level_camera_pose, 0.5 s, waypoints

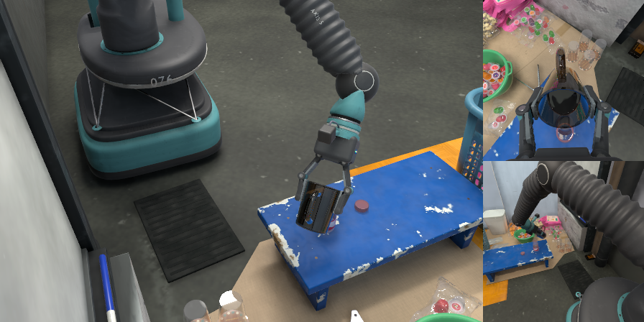R 128 574 571, -32 75 -58, -87 0 49, 64. Camera 836, -2 63 77, 100 3 0
R532643393468575442413500549064

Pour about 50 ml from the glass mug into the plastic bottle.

R532643393467574441413500549054
